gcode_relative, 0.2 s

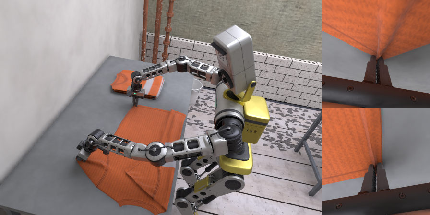R 569 -239 815, 1 1 -100, 100 1 1, 5. L 705 259 818, 49 0 -87, 0 100 0, 4. Base. Camera 252 906 1778, 10 -77 -63, -97 -20 10

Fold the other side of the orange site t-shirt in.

T1 G91 G1 X-0.4 Y0.1 Z0.0 A0.0 B0.0 C0.0 S0.0
T2 G91 G1 X0.0 Y0.0 Z0.0 A0.0 B0.0 C0.0 S5.8
